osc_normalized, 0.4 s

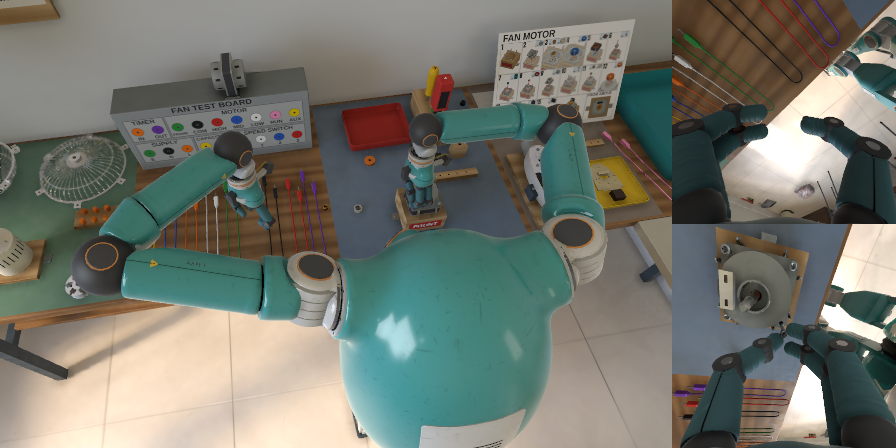R 355 -57 132, -9 -2 -100, -96 -26 9, 1, tips 0 -9 145, 12 10 147, -12 7 146. L 317 345 202, -1 0 -100, -76 -65 1, 32, tips 0 25 130, 12 -24 131, -12 -24 131. Base. Camera -254 233 1068, 52 -7 -85, -15 -99 -1

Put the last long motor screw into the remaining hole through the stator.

[0.006, 0.005, -0.041, -0.010, 0.009, 0.001, 1.00, 0.000, 0.000, 0.000, 0.000, 0.000, 0.000, 0.000, 0.000, 0.000, 0.000, 0.000, 0.000, 0.000, 0.000, 0.000, 0.49, 0.000, 0.000, 0.000, 0.000, 0.000, 0.000, 0.000, 0.000, 0.000, 0.000, 0.000, 0.000]
